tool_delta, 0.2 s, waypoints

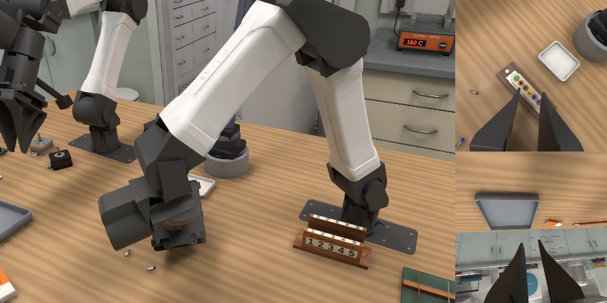R -369 329 592, -11 75 -66, 99 3 -13, 21. L -96 406 548, -13 74 66, 97 -2 22, 30. Camera 457, 0 50 87, 100 0 0

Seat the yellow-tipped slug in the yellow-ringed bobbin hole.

R500500500500500500500 L510499497498490502500
